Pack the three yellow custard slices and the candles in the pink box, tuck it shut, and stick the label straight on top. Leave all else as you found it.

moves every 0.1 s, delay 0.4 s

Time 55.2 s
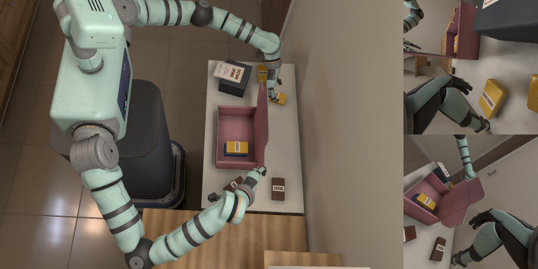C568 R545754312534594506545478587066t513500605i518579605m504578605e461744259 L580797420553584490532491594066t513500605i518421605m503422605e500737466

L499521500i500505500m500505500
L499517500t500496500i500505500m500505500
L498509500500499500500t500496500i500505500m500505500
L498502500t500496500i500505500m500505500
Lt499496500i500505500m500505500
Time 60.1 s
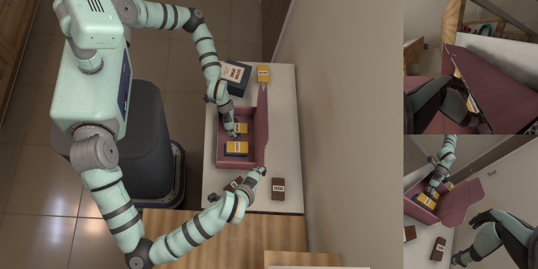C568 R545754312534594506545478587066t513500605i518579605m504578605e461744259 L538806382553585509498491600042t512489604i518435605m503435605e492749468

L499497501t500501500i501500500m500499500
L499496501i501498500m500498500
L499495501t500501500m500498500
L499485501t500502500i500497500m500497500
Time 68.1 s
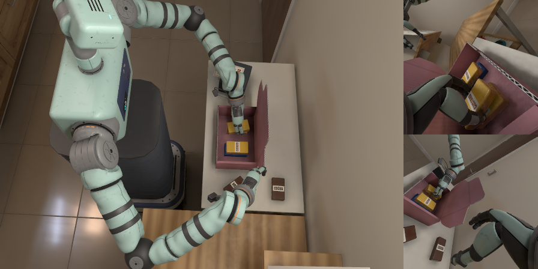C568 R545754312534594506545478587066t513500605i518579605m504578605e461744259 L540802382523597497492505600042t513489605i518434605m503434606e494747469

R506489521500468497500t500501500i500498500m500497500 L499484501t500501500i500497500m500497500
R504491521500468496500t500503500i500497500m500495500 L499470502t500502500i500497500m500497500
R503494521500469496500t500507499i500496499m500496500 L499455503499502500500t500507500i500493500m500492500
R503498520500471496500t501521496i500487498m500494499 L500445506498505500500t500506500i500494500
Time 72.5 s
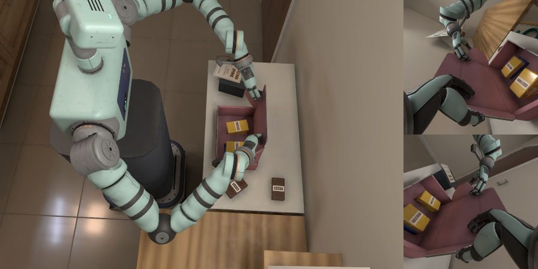C568 R548763346540592504541478588043t511510604i518567606m504565605e473759280 L550763397539592493466522592039t511487604i518436605m503435605e491731485

Rt502503499i500500501 Lt505499500m499497500
Rt502501500m500500501 Lt505498500
Rt502497500i500507501m500505501 Lt505498500
Rt503497500i500506500 Lt505497501
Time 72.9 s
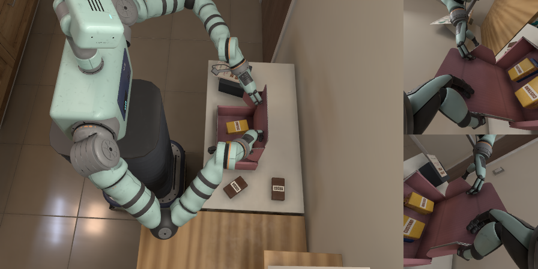C568 R548763349539592501551477583036t511514605i518561605m504563605e474760282 L549763394538592495456523587045t510491604i518433606m504434605e492733483

Rt503497500
Rt504499500m499503500
Rt503501500i500498500m499499500 Lt503499500i500501500m499499501
R499499500500499500500t502502500i500495500m500495500 L498499500501501500500t500500499i500505500m500504501
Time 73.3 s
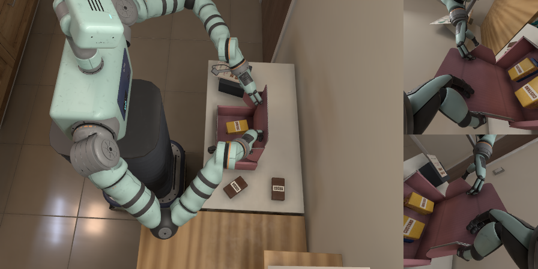C568 R547763349538592501551478583042t510511605i518566606m504565606e474760282 L549763394538592495456522587045t512491604i518433606m504433605e492733483

R498499500499497500500 L497499500502503500500m500505500
R497499500498496500500t501501500i500494500m500494500 L497500500502504500500i500505500m500506500
R497499500498495500500i500494500m500494500 L497499501502505500500t500499500i500506499m500506499
R497499499498495500500i500494500m500494500 L497499501502505500500i500506500m500506500
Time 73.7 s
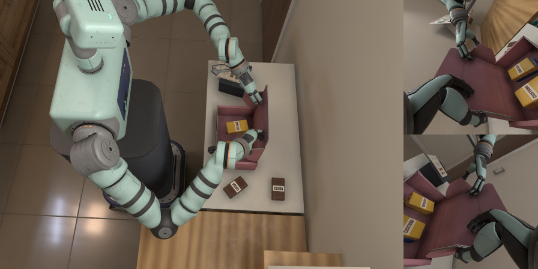C568 R547763349538592501550478584043t512509604i518565606m503565606e474760282 L549763394538592496457522588045t513490605i518434606m503433606e492733482

R497499499498495500500i500494500m500494500 L497499501502505500500i500505500m500505500
R497499499498495500500i500494500m500494500 L497499501502505500500i500504500m500505500
R497499499498495501500i500494500m500494500 L498499501502505500500i500505500m500505500
R497499499498495501500i500494500m500494500 L498499501502505499500i500505500m500505500
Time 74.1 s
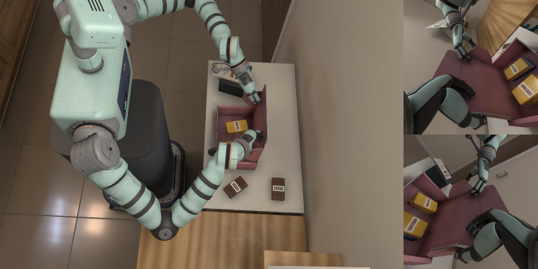C568 R547763349538592501545480587038t512509604i518559606m504559606e475759281 L548764394538593496463519591040t512492604i518440605m503439605e492732483

R497499499498495500500i500494499m500494499 L497499501502505499500i500505500m500505500
R498499499498495500500i500493499m500494499 L497498501502505500500i500505500m500505500
R498499499498495500500i500494500m500494500 L498498501502505500500i500505500m500505500
R498499499498495500500m500495500 L498499501502505500500i500505500m500505500
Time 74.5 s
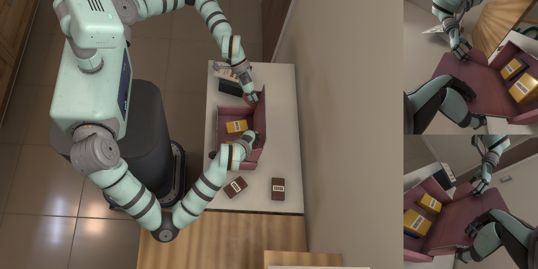C568 R546764348537593501537484591030t512508604i518552606m504551606e475757279 L548764395538592496471516594034t512493604i518446605m503446605e493729484

R498498499498495500500i500496500 L498499501502505500500i500506500m500506500
R497498499498495500500t501510499i500497498m500500499 L498498501502505500500i500506500m500506500
R497499499497495500500t501517498i499494496m500498498 L497498502502505500500t501494500i500502499m500501499
R495500499498496497500t502524496i499491495m500497497e497504501 L494500501501504497500t501487499i499505497m500501498
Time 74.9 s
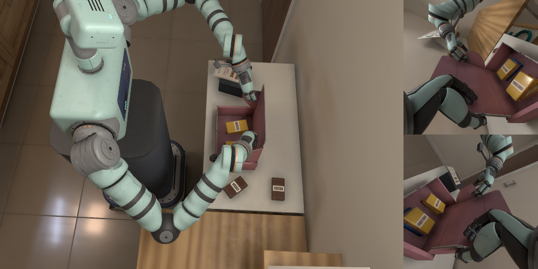C568 R545764348537593501531486594024t512508604i518545606m504545605e476756279 L547764395538593496477514596029t512492604i518451606m503451606e493728484

R491501500499498493500 L491502501500501493500t502480497i499508495m500502497
R486504501500500489500t502516496i499492498m500494498 L486505501500500489500t502478496i499509494m500504497
R481507502500500485500t501512497i499493498m500494499 L481508500500500485500t502484497i500505497
R478512502499500481500t501512497i499492498 L478511500499500482500t502486497i500506499m500506499
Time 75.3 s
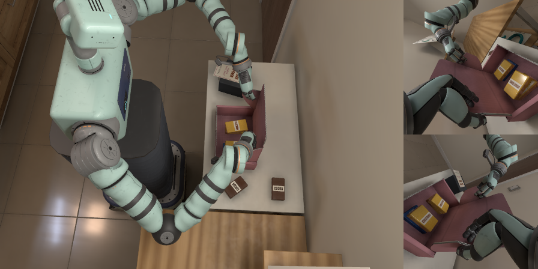C568 R545764347538593501523490597012t513516604i517540603m504542604e477754278 L547764396538592496485511598022t512491604i518457606m503456605e493726484

R477516501500500479500t502514496i500491496m501494499 L477514500498500480500i500506499
R478519501500500479500t502516496 L478518501498500479500t502488497i499508497m501506500
R480521501500500480500t503518495 L481520500498500479500t502485496i497509496m501508499
R483523500500500481500e447520510 L484521500498500481500
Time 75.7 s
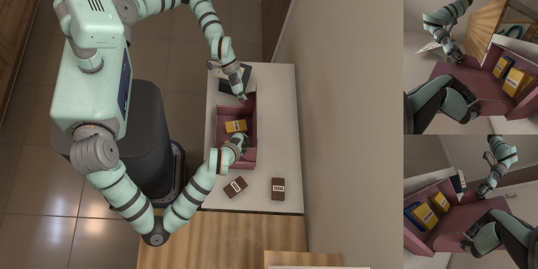C568 R539767347555584501520486597000t512525603i517535602m503538603e468761277 L541767396555584495488513598001t513475603i517464601m503459602e488732488

R486524500500499482500e451513509 L485522501498501482500t503483495
R488523500500499484500 L487522501498501483500
R489523500501499485500 L489522501498501485500
R491521500501499487500 L491521500499501487500
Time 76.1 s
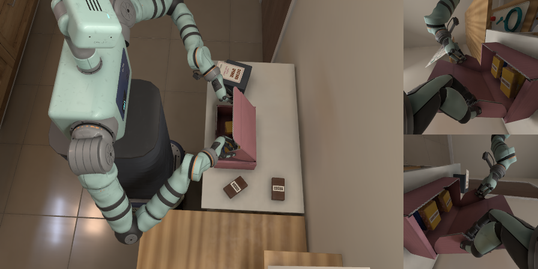C568 R530774348578563501514481597000t512525604i517534603m504537604e446773279 L532774396577563493493519598000t512476603i517466602m505463604e473750490

R494518500500499490500t504517495i499491495m500494497 L494517500499501490500
R497511500500499494500 L497510500499500494500
R499504500 L499503500
Lt504486496i499507496m499506496
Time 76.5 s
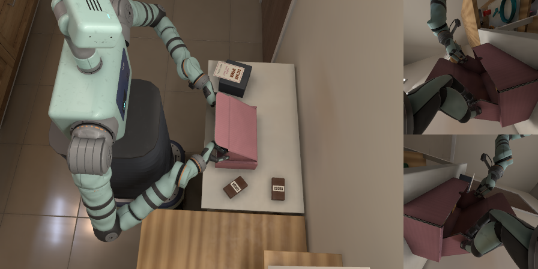C568 R525783348590543503508477597000t511525604i517535603m504537604e428776281 L528784397590542490500523597000t512476604i517466602m505463605e455765488

R500500500500500500500 Lt504489497i499505497m499505497
Rt505517494m499493496
Lt504486496i499507496m499506496
Rt505515495i499492496 Lt504484495i499508496
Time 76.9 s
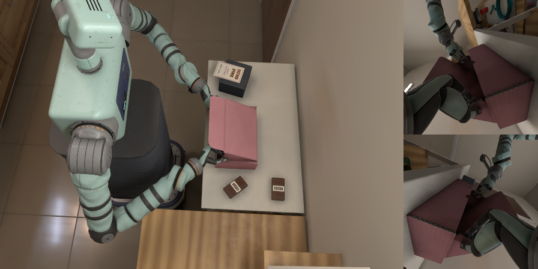C568 R524787348593536504505477597000t511525604i517534603m505537605e425776280 L526787397593535489503523597000t512476604i517466602m505463605e445771484

Rt502507498i500496498m500497498 Lt504483495
R499499500t500499500i500501500m501500500 Lm500507496
R498499500t500499500m500501500
Rt500499500i499502501m500502500 Lt504486496i499507496
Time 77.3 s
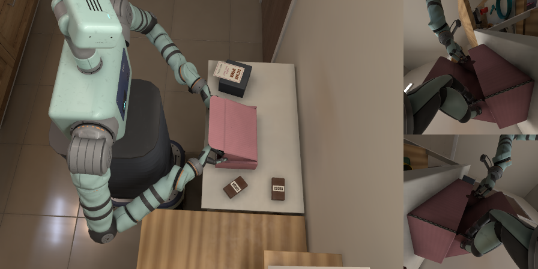C568 R524787348594535503505477597000t512525604i517535603m505537605e425775280 L527787397593535489502523597000t512476604i517466602m504463605e445771484

R496497500t501499500i500502501m500503500 Lt505484495i498508496
R492495500t501497500i500504501m501504500
R486493496t501491500i500516501m500513500
R479491490t501488500i500522502m500521501 Lm500508495
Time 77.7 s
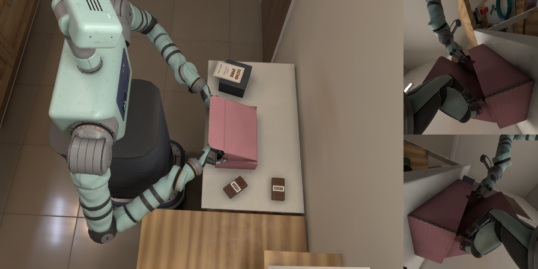C568 R524787348593536503505477597002t511522604i517536603m505538605e424775280 L527787397593535489502523597000t512476604i517466602m504463605e445771484

R478491486501499501500t501485501i500528501m499520501
R482493486501498503500t501483500i500524500m498524500
R485495492502495507500t501484501i500523500m498519501
R484495502504492512500t500484499i500519500m499520500
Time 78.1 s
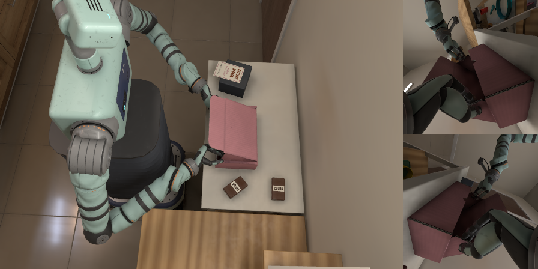C568 R520785346593536503505477597014t512518604i517543605m506546605e421775279 L527787397593535489502523597000t512476604i517466602m504463605e445771484

R482494514506489517500t500490499m499513500
R481493524507487521500t500497499
R483492529507486524500t500501500e540487486
R485490531507486526500t500503501
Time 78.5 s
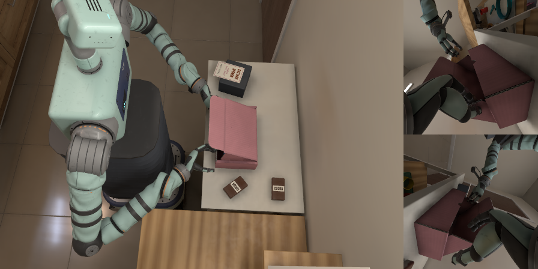C568 R511783342590543510502475597062t513498605i517574606m504573606e416767270 L527787397593535489502523597000t512476604i517466602m504463605e446771484

R486487531507488527500
R489484530507490527500t500502500 Lt506483495i498507496
R492481528507491528500
R495479526507493529500
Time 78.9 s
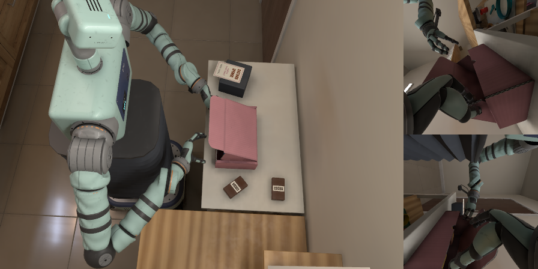C568 R503781353567567530494464593077t513493604i517583606m503583606e429760262 L527787397593535489502523597000t512476604i517466602m504463604e446771484

R498477523506495530500
R500475521505497530500
R504476518504499529500
R507478516504500529500
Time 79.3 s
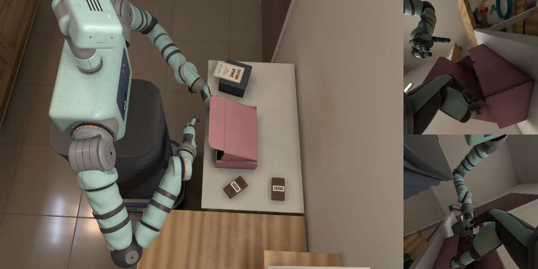C568 R497774367525585547501452588074t513496604i517583606m503583606e454755263 L527787397593535489502523597000t512476604i517466602m504463604e446771484

R509480515503501529500
R510483513501502529500
R512488512500503529500 Lt507484495m501509494
R515492511500504529500
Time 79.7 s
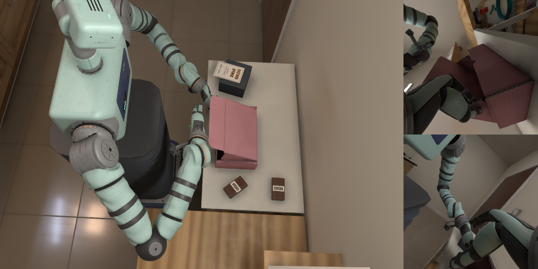C568 R497766375489585551518451585075t513495604i517583606m503583606e467751267 L527787397593535489502523597000t512476604i517466602m504463605e446771484

R519498509499504527500
R523504507499503522500
R520509504500502512500
R513512501500501502500
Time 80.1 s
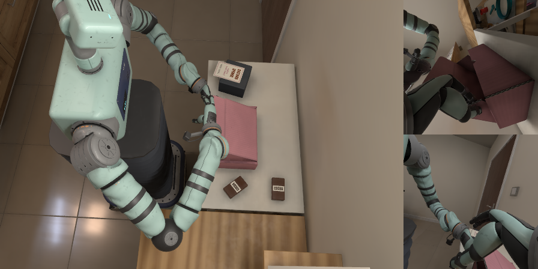C568 R502759380455571554541464583075t513495604i517583606m503583606e478747273 L527787397593535489502523597000t513476604i517466602m504463604e446771484

R507511500500501495500
R503510500500500492500
R500507500500500493500
hold
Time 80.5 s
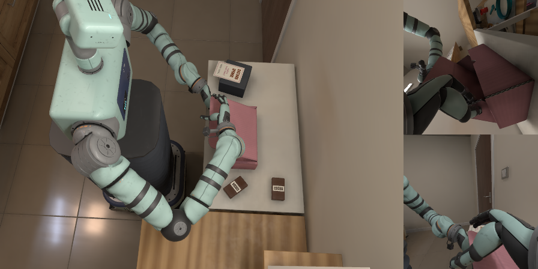C568 R510762383439557555552477582075t513495604i517583606m503583606e484747280 L527787397593535489502523597000t513476604i517466602m503463604e446771484

Rt498501500
Rt497501501
Lt506485495i498507496
Rt496501500 Lt503493499i499503499m501504498
